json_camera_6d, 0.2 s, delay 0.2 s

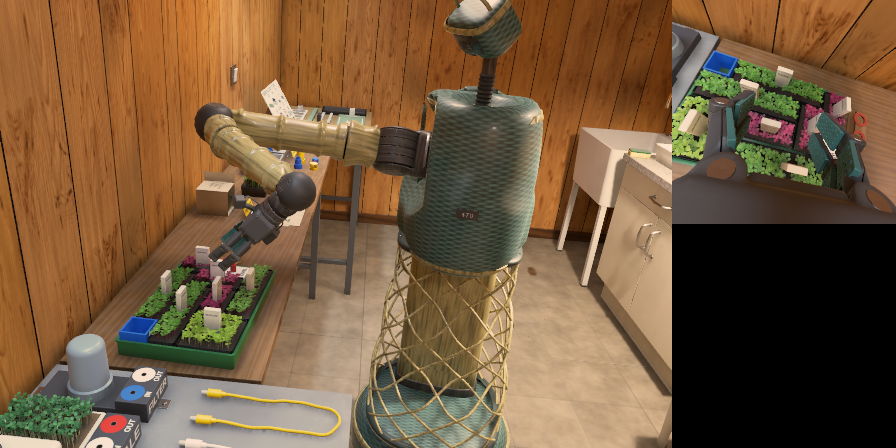R -256 63 1282, -74 58 35, 12 -40 91, 80. Base. Camera 1575, 6 -92 -39
{"arm": {"position": [-0.256, 0.063, 1.282], "rotation": [-0.667, -0.710, -0.226, 0.115, -0.398, 0.910], "gripper": 0.080}, "base": [0.000, 0.000, 0.000]}

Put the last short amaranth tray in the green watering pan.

{"arm": {"position": [-0.236, 0.031, 1.288], "rotation": [-0.666, -0.711, -0.226, 0.119, -0.400, 0.909], "gripper": 0.080}, "base": [0.000, 0.000, 0.000]}
